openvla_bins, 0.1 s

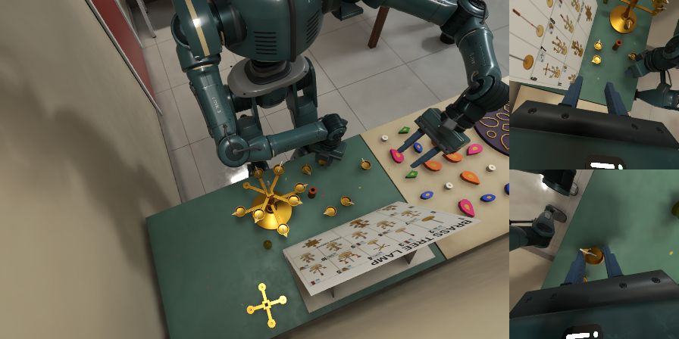R 247 -32 985, 9 44 89, 91 33 -26, 33. L 409 -35 725, -41 60 69, -42 -79 44, 41. Base. Camera 913, -9 -44 -89

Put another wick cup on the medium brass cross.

118 124 120 127 125 122 0 128 128 128 128 128 128 96 128 128 128
